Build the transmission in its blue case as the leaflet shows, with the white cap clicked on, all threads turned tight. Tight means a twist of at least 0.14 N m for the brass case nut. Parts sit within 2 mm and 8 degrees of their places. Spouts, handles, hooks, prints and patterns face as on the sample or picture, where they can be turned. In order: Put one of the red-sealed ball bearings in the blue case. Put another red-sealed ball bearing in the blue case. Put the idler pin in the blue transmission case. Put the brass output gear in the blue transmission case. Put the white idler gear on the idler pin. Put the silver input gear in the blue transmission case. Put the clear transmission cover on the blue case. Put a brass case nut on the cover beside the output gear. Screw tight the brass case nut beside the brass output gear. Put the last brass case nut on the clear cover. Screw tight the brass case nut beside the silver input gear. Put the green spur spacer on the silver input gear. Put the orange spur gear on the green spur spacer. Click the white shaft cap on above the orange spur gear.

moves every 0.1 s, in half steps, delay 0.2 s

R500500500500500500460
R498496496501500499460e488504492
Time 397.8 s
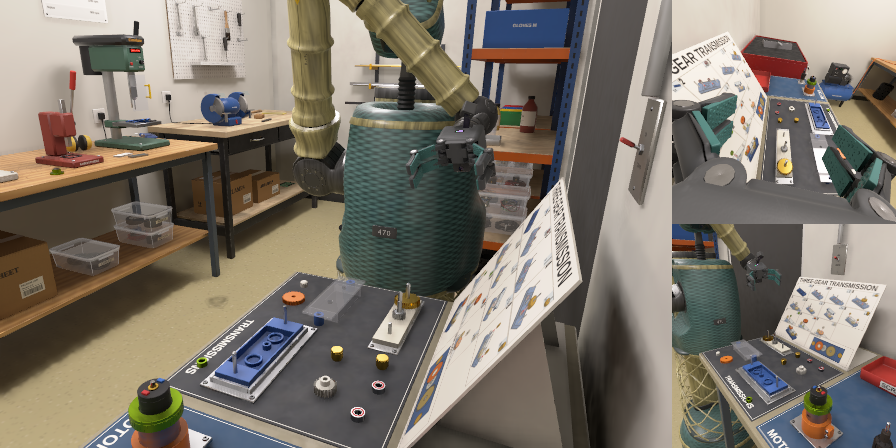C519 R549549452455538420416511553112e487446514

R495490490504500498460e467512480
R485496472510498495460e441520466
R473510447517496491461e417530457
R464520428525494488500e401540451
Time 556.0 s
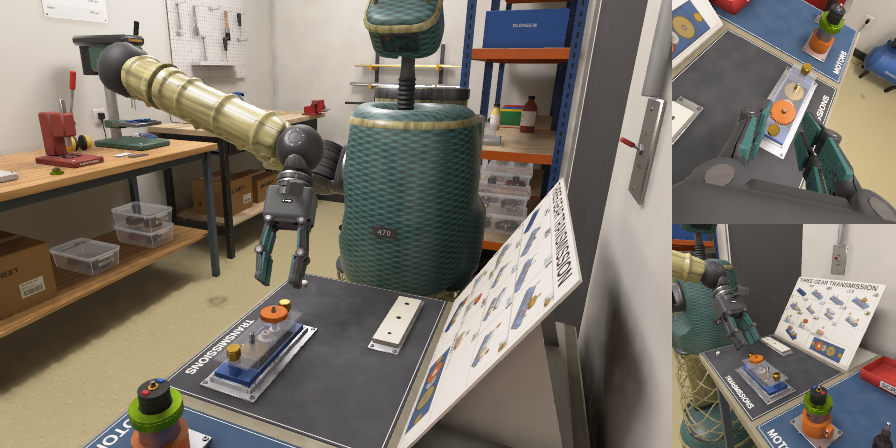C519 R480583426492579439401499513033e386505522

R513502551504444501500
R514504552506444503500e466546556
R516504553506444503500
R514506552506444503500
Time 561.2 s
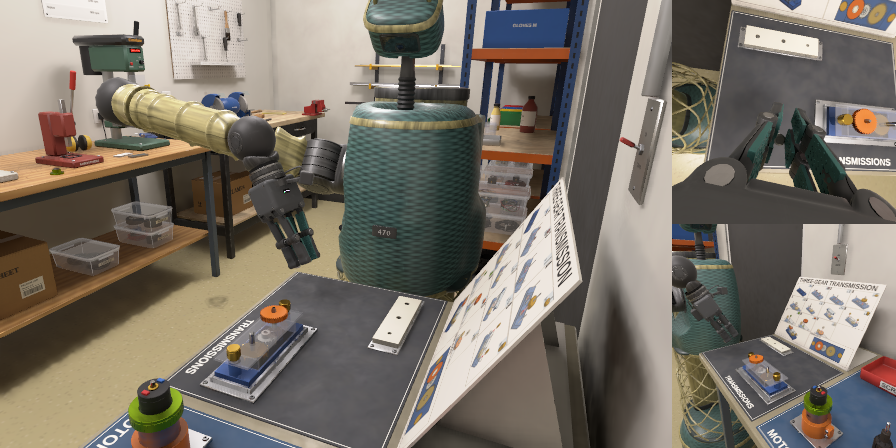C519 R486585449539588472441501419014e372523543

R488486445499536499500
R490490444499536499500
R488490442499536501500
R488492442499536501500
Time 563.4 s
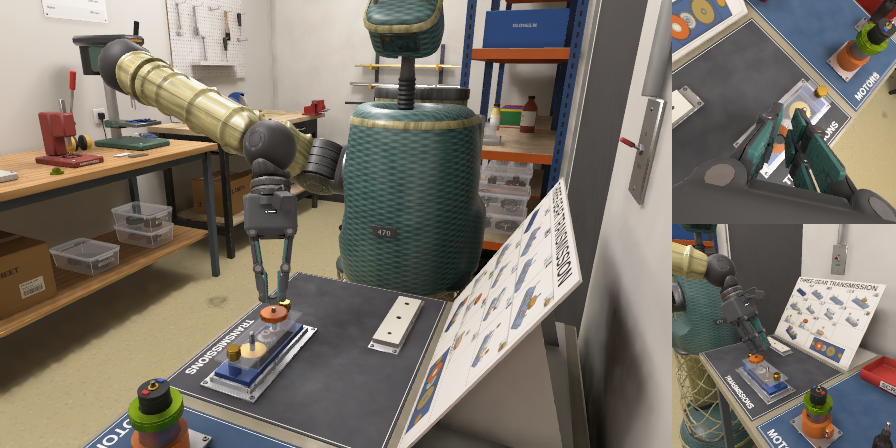C519 R478585412505588452401500489014e389503518

R503512500
R501510499
hold
hold
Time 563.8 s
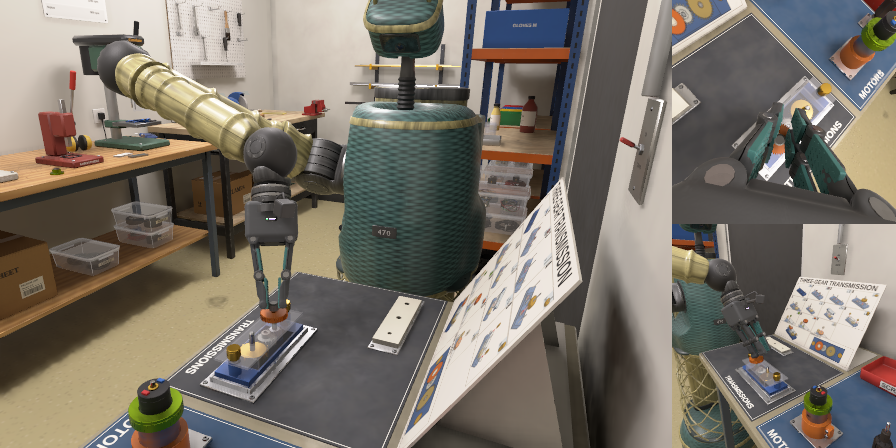C519 R478587412505588452401500489014e389504517

hold
R500500500500500500510
R500500500500500500507
hold
hold
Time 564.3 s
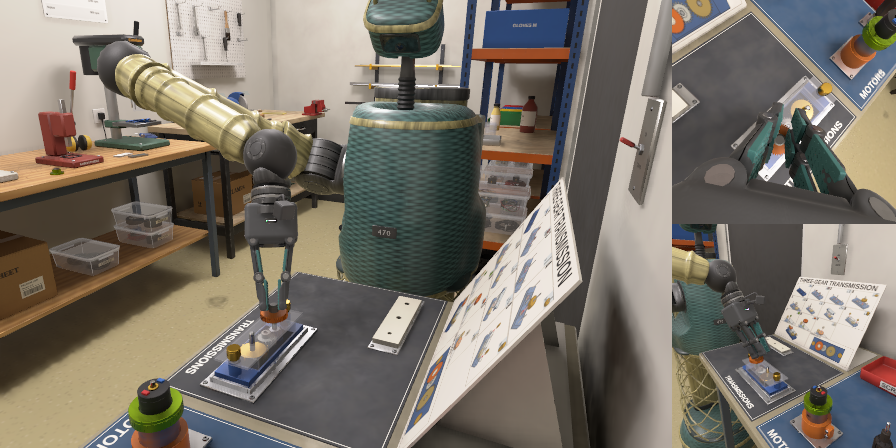C519 R478588412505588452401500489015e388504517

R503498500
R500484500
R500474500
R500480500
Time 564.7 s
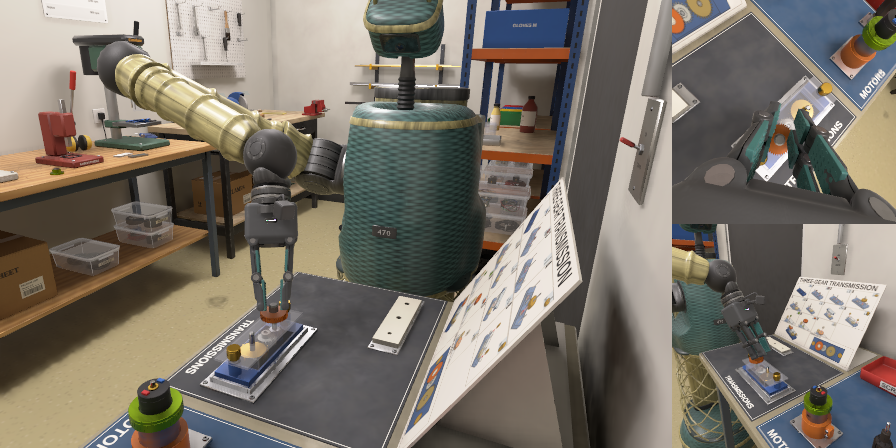C519 R478587412505588452401500489021e388504517

R501494499
hold
R500502500500500500479
R501500501
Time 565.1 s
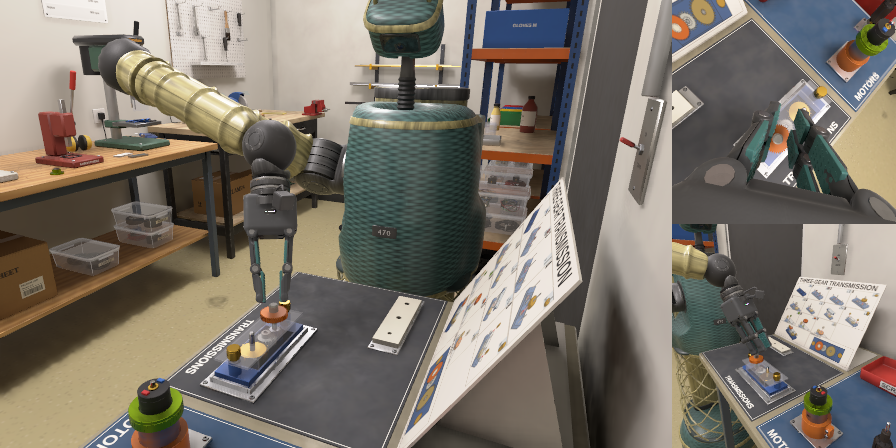C519 R478584412505588452401500489021e389503518

hold
hold
R500502500
R501508499
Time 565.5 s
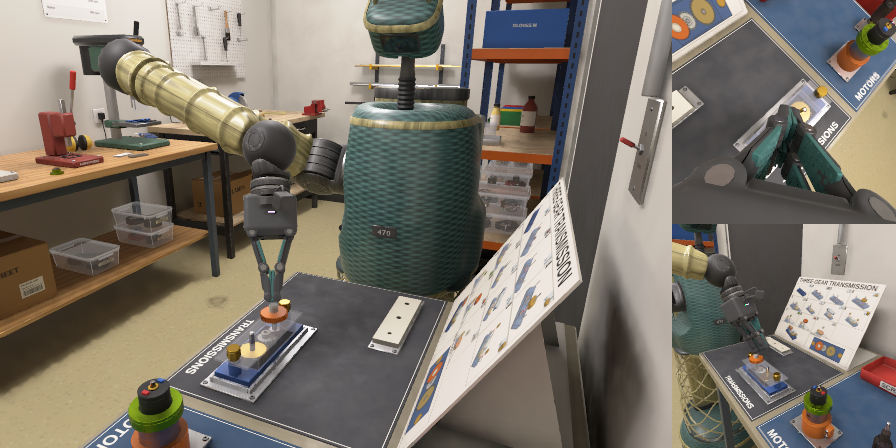C519 R478584412505588452401500489000e389503518

R501518499
R501524496
R501532496
R500538494
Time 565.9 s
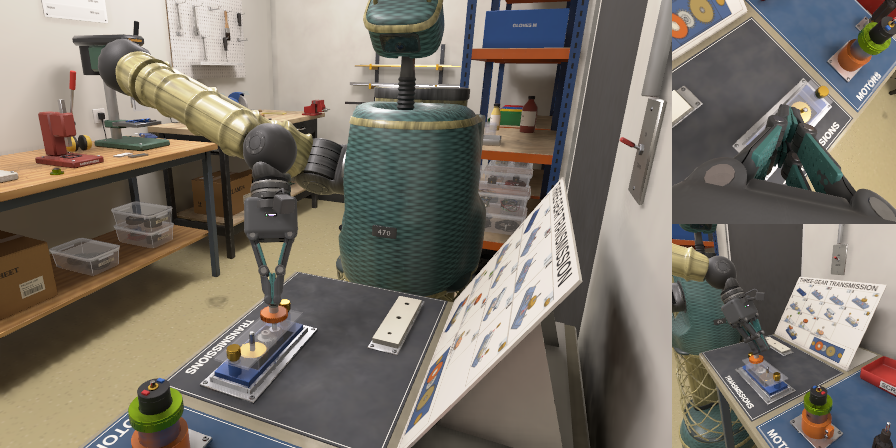C519 R478585412505587452401500489000e389503517

R500540494
hold
hold
R499520499
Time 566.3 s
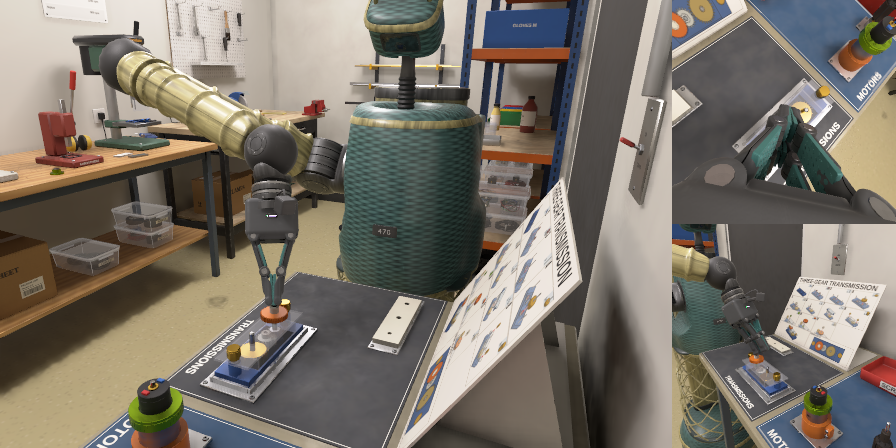C519 R478586412505587452401500489000e389503517

R499498501
R499478501
R500458506
R499436521
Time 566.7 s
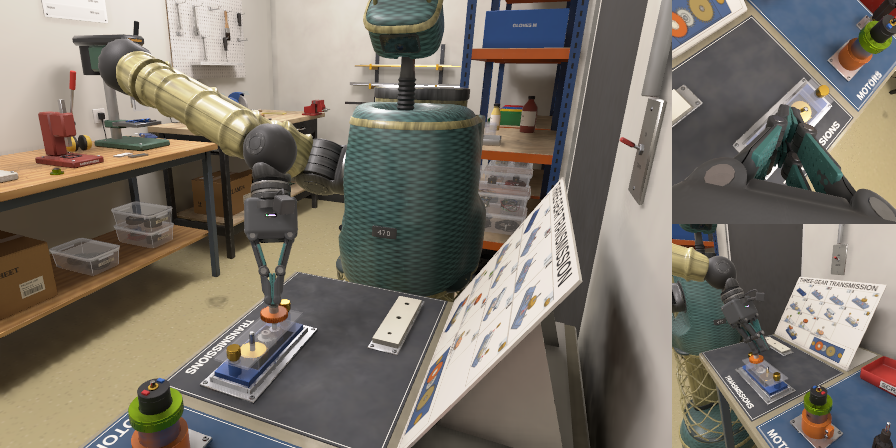C519 R478585412505588452401500489000e389503518

R496428540e489484550
R495440555e483492559
R493466560500500500540
R497490547500500500540
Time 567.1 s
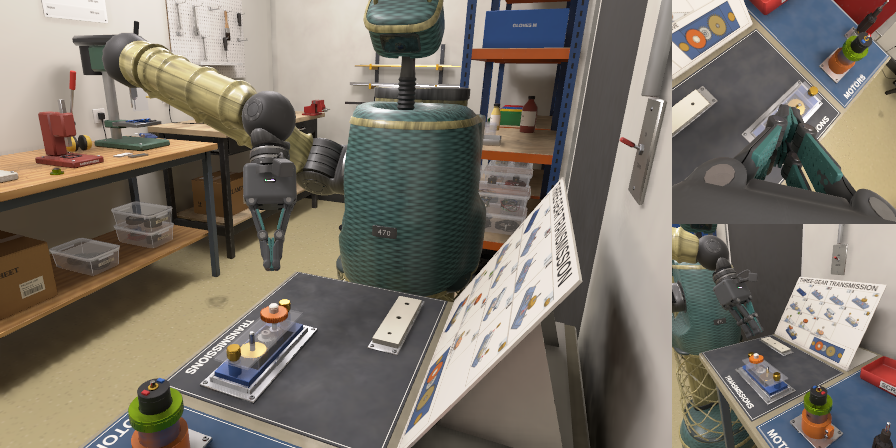C519 R477572418505587452401500489000e388499525

R498504528500500500540
R500508511503500500540
R500504503503500500540
R501500499500500500540
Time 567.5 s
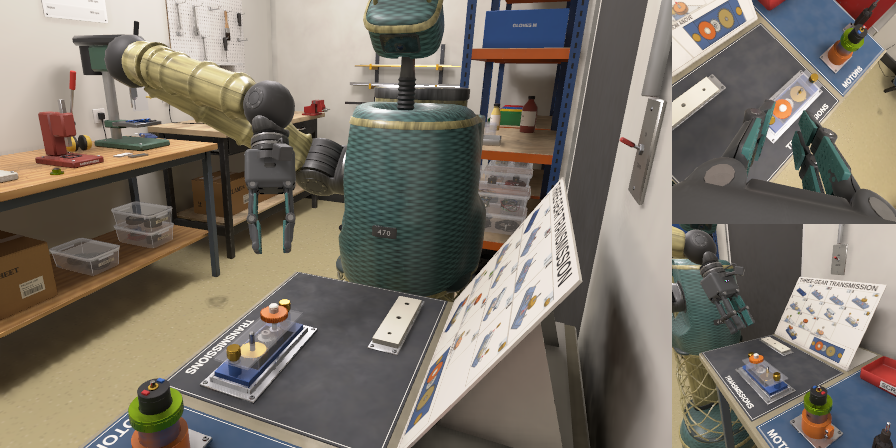C519 R476570427505587451401500489045e385500534

R501500499500500500540
R500500500500500500527
hold
hold
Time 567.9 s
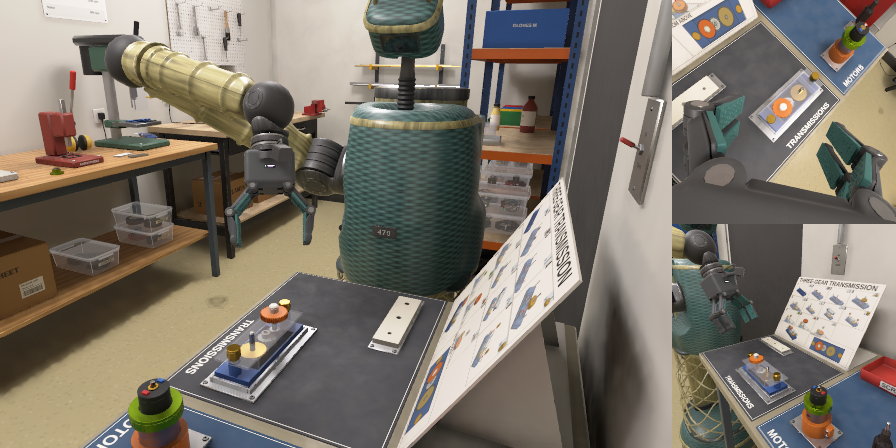C519 R476570427505588452401500489104e385500534

hold
hold
hold
hold
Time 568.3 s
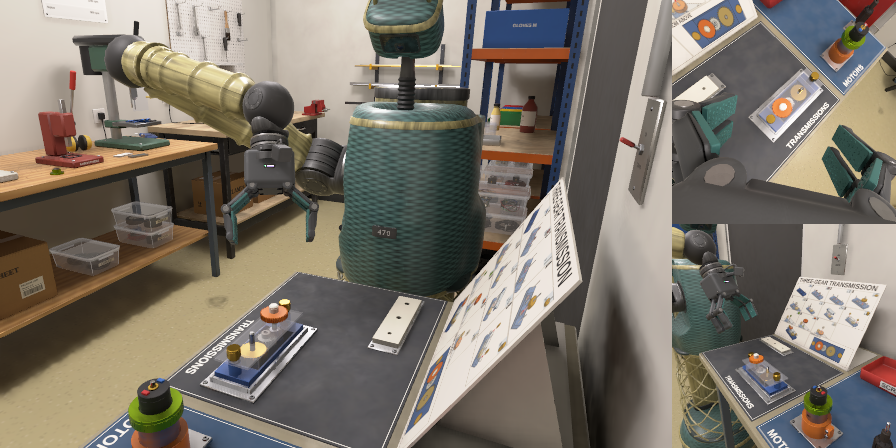C519 R476570427505587452401500489112e385500534

hold
hold
hold
hold
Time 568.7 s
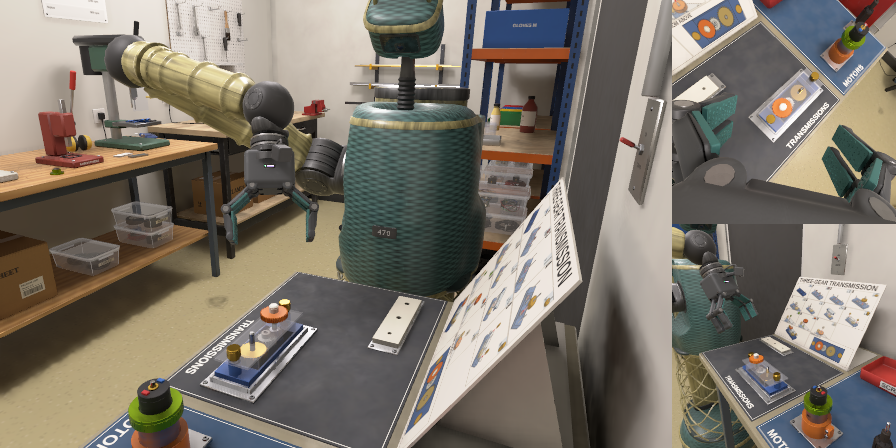C519 R476570427505587452401500489112e385500534

done
